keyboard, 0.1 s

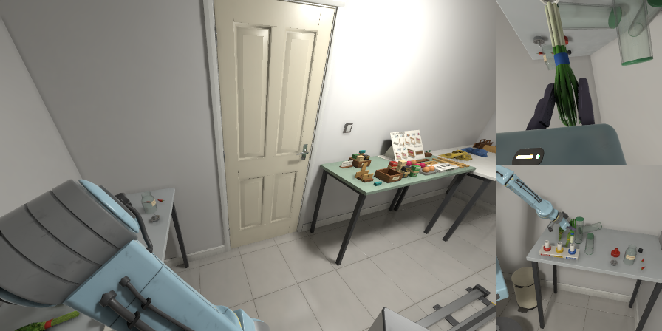R -469 471 422, -58 61 55, -69 -1 -72, 34. Base. Camera 1541, 0 43 90, 100 0 0

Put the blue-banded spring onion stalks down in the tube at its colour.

> f16 x1
